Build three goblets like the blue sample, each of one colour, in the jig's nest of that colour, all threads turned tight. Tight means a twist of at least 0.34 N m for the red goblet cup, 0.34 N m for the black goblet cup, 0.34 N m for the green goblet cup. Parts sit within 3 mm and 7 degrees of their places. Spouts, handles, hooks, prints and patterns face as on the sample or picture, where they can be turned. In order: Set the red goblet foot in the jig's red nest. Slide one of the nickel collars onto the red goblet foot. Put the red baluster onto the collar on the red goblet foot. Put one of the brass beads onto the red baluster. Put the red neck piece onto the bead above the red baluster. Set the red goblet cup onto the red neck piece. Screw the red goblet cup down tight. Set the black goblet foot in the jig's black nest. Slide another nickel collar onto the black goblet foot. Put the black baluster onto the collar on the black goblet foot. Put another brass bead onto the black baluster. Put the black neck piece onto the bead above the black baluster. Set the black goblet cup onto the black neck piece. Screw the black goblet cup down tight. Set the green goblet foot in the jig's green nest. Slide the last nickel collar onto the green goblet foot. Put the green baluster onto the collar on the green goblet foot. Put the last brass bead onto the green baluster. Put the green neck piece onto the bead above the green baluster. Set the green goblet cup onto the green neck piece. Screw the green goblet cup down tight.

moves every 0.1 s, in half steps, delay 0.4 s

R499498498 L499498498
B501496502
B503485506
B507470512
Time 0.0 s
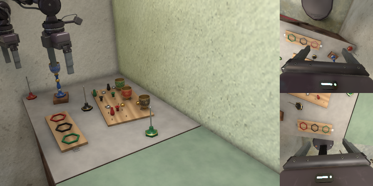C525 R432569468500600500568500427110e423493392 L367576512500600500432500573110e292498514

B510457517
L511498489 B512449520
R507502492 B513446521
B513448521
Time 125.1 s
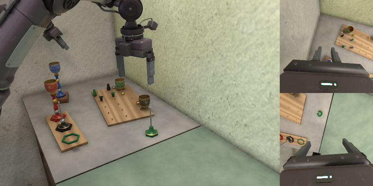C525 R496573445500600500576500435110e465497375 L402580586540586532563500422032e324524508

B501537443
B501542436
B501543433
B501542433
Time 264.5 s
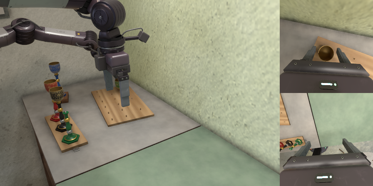C525 R483573415500600500543500410110e427497363 L471629581541586530559500419071e375546534

hold
hold
hold
L498496496
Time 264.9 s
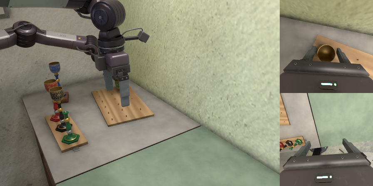C525 R483573415500600500543500410110e427497363 L471633581541586531559500419071e375548534

L496496495
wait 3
L497498498500500500477
hold
hold
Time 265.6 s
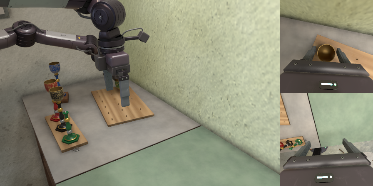C525 R483573415500600500543500410110e427497363 L471632581541586531559500420071e375548534

hold
hold
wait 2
L497498498501500498495
hold
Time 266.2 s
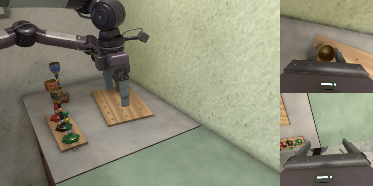C525 R483573415500600500543500410110e427497363 L471632581541586531559500420052e375548534

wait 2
L497472498
L496446492
L487432469500504500500e483452508
L477434441500508500500e466446516
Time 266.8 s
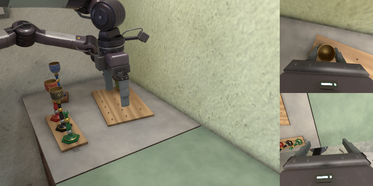C525 R483573415500600500543500410110e427497363 L471632581542586531559500419052e374548535

L469448417500510500500
L462470402499512502500e455478521
L462478395497514501500e460494521
L463478396499514502500
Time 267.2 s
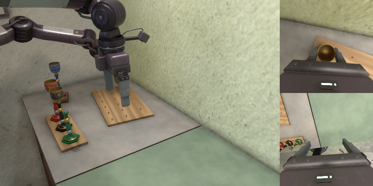C525 R483573415500600500543500410110e427496363 L470625580542586531559500419052e371541536

L463478396500514500500
L462478395500514500500
L462478395499514502500
L463478396499512502500
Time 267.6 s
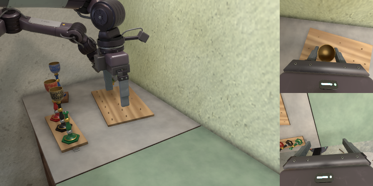C525 R483573415500600500543500410110e427497363 L463615558545586526551500414052e359534542

L463478396500512500500
L463478394500514500500
L462478395499514502500e513478487
L463478396499514502500e518474483
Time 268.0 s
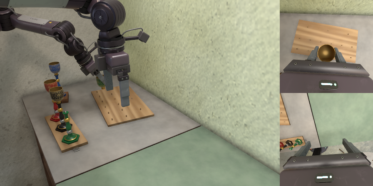C525 R483573415500600500543500410110e427496363 L454610535547586521541500409052e353531544

L463478396500514500500e521476483
L462478395500514500500e529478478
L463478396500514500500e533466469
L462478398499514502500e534462463
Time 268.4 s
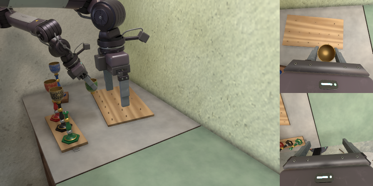C525 R483573415500600500543500410110e427497363 L447606515549585517533500406052e354527542

L462478398499514502500e537466459
L465482405500512500500e539472459
L472496426500510500500e535484466
L481508453
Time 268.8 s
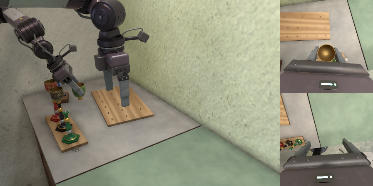C525 R483573415500600500543500410110e427497363 L438601489551585511522500402052e359521537

L490508479498502499500
L496502495498502499500
hold
hold
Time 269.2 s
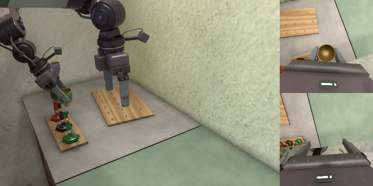C525 R483573414500600500543500410110e427497363 L431598469551586507513501401052e367514528

hold
hold
L499500502
hold
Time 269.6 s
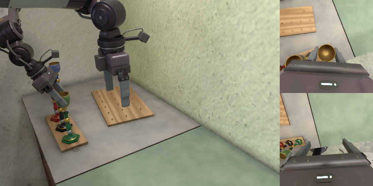C525 R483573415500600500543500410110e427497363 L430599467551586506511500401052e369514526

hold
hold
L497502501
L497504501
L497506501
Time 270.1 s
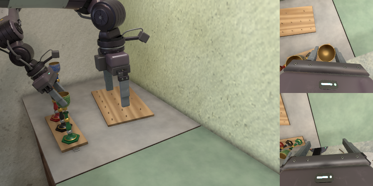C525 R483573415500600500543500410110e427497363 L430599467551586506511500401052e369515527

L498508499500502500500
L498508499500514500500
L499504497500528500500
L497500498500540500500
L496500495500550500500
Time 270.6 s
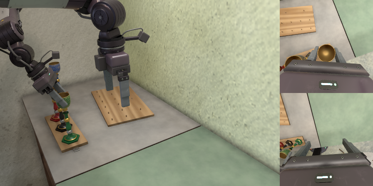C525 R483573415500600500543500410110e427497363 L430600467551586506511500401052e369515527

L494500494500562500500e448530545
L494500494500572500500e448532542
L494500494500580500500e457528532
L493500493500584500500e475520519
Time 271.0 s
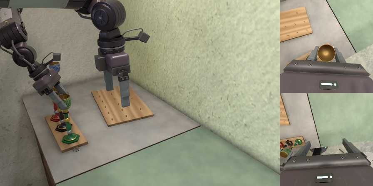C525 R483573415500600500543500410110e427497363 L431602466551586496492500400052e365519532

L492500494501582498500e494508506
L492500494501576498500
L493500496501566498500
L493500496501556498500
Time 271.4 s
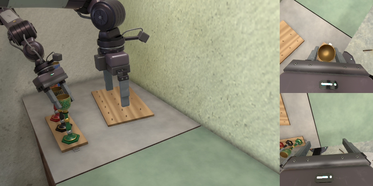C525 R483573415500600500543500410110e427497363 L430602465542586470442499418052e354525541

L494500498501544498500
L494500498501534498500
L496500499500520500500
hold
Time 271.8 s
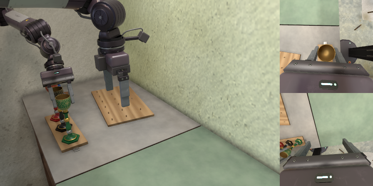C525 R483573415500600500543500410110e427497363 L429602464519586452407500463052e355526541

hold
L497500501500498500519
hold
L498500499500500500500
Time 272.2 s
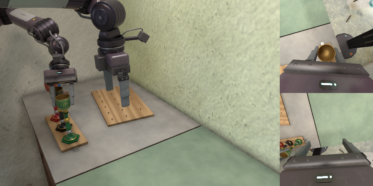C525 R483573415500600500543500410110e427497363 L428602463506586449401500489052e359524538

hold
hold
hold
hold
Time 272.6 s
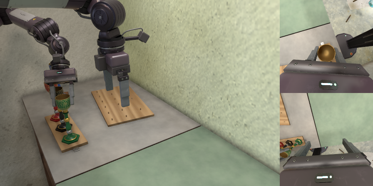C525 R483573415500600500543500410110e427497363 L428602463506586449401500488052e359524539

hold
L502498501503470499500
L505500503506438502500
L503500507514416507500e494490498
L503500509520404513500
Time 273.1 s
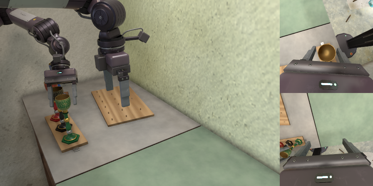C525 R483573415500600500543500410110e427497363 L428602463506586449401500489071e359524538

L502500508523400520500
L497502508522400529500
L496502507516398534500e575464427
L492500504510398535500e565470428
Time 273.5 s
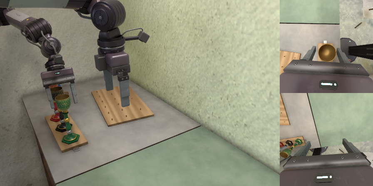C525 R483573415500600500543500410110e427497363 L429602465522589460413499450071e356524540

L488500504504398534500e545474439
L487498501497398527500e527476453
L491498499493398517500e513486473
L494498501494398508500e506494487
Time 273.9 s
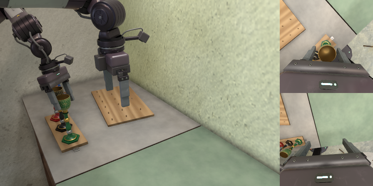C525 R483573415500600500543500410110e427497363 L429602466523597490463499407071e370516528

L496498502498398503500
L497500501499400502500e503498495
L497500501500400500500
L498498499501398498500e503506499
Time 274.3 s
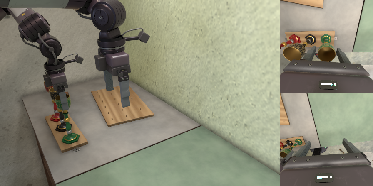C525 R483573414500600500543500410110e427497363 L427603466502600500549500413071e376511518

L498500499500398500500e501498496
L497498501500398500500
L497498501500398500500e501498498
L497500501500398500500e501498498
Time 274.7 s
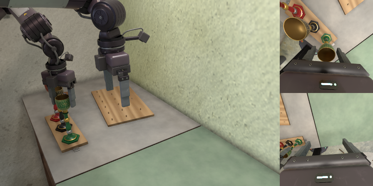C525 R483573415500600500543500410110e427496363 L427603467500600500593500463071e376511517

L497498501500400500500e504504501
L497500501500400500500e501500498
L497500501500398500500
L497498501498400499500e506516506
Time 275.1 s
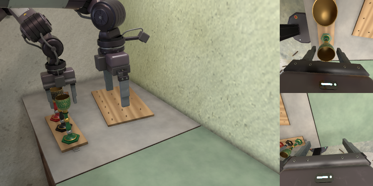C525 R483573415500600500543500410110e427497363 L427602466500600500592500540071e376511517

L497498501498416499500
L496500499500436500500
L497500501500464500500
hold
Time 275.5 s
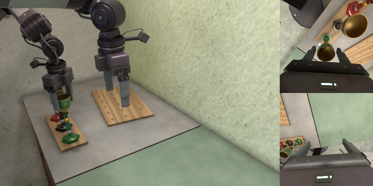C525 R483573415500600500543500410110e427497363 L427603466500600500528500596071e377512517

L497498501500498500500
hold
hold
hold
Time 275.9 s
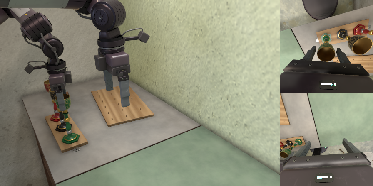C525 R483573415500600500543500410110e427497363 L427603466500600500481500598071e377515519

hold
hold
L496500502
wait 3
L497498501500500500475
hold
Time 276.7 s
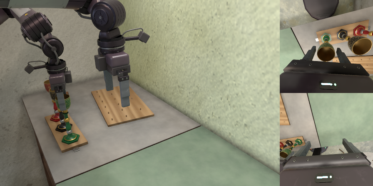C525 R483573415500600500543500410110e427497363 L427603467500600500479500598071e377515519

hold
hold
hold
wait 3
L497500501500518500500
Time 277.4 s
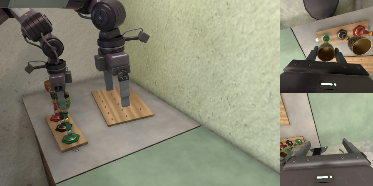C525 R483573415500600500543500410110e427497363 L427603467500600500479500598053e377515519

L497500501500546500500e497488493
L497500501500572500500
L497500501500590500500
L497500501500600500500e495482489
L497500501500602500500
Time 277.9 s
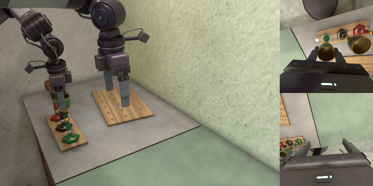C525 R483573415500600500543500410110e427497363 L427603467500600500481500598052e377515519

L497500501500602500500e494480487
L496500499500602500500
L496500499500602500500e494478484
L496500502500602500500
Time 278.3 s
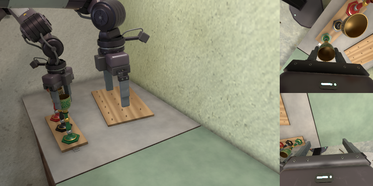C525 R483573415500600500543500410110e427497363 L427603467500600500548500588052e376511517

L496500502500602500500
L496500502500602500500e494480479
L496500502502602501500
L496500502502602501500
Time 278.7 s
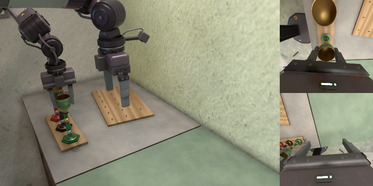C525 R483573415500600500543500410110e427497363 L427603466500600500596500529052e374506514

L496500502502602501500e493480474
L496500502502602501500
L496500502502602501500
L498500503503602499500e496478471
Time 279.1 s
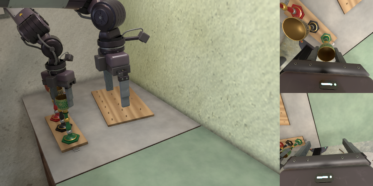C525 R483573415500600500543500410110e427497363 L427603466500600500588499452052e372501510

L498500503501602498500
L498500503501602498500
L499500502503602499500e501494484
L499500502503602499500e505502496
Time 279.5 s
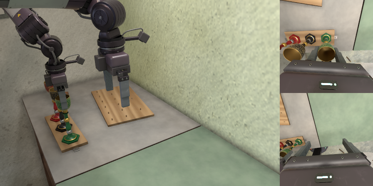C525 R483573414500600500543500410110e427497363 L427603466500600499538499407052e370497506

L498500503501602498500
L499500502501602498500e502498497
L497500501501602498500
L499500502501602498500e503502499
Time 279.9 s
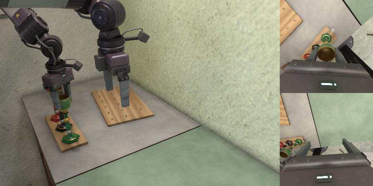C525 R483573414500600500543500410110e427497363 L427603466500600499452499412052e368493501

L497500501499602497500e504506505
L497500501498602499500e503504502
L499500502500604500500
L497500501500604500500
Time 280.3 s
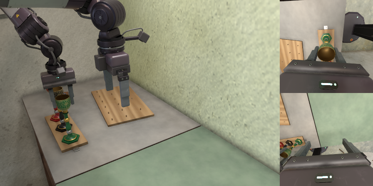C525 R483573415500600500543500410110e427497363 L427603466499600500404499472052e368492500

L497500501500592500500
L497500501500576500500
L497500501500550500500
L497500501500522500500
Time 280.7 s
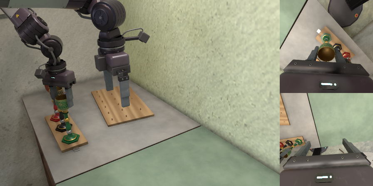C525 R483573415500600500543500410110e427497363 L427603467500600500408500539052e368492499

hold
hold
L496500502498500499510
hold
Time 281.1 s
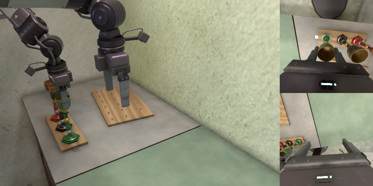C525 R483573414500600500543500410110e427497363 L427603466500600500452500588052e366489494

hold
hold
hold
hold
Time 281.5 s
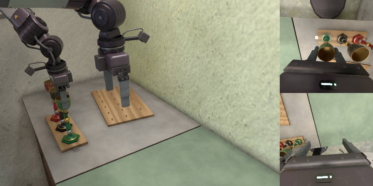C525 R483573415500600500543500410110e427497363 L427603466500600500455500589052e366489494

L497498501500494500500
L497498501500468500500
L497498501500440500500
L497498501500418500500
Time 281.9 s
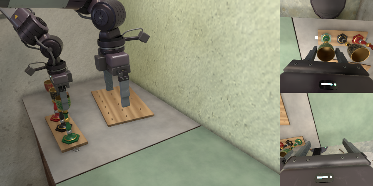C525 R483573415500600500543500410110e427497363 L427603467500600500455500589062e366489494

L497498501500404500500
L497500501500400500500
L497500501500398500500
L497498501500398500500e513518521
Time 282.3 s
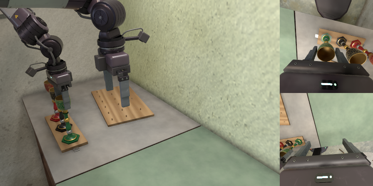C525 R483573414500600500543500410110e427497363 L427603466500600500440500580062e367491497

L497498501500398500500
L497500501501398498500
L497500501500398500500
L499498502500398500500
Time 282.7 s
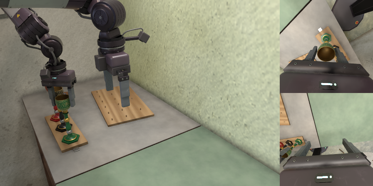C525 R483573415500600500543500410110e427497363 L427603467500600500400500510062e369495503

L497498501500398500500e512522515
L497500501500398500500
L497500501500398500500
L496498499500398500500
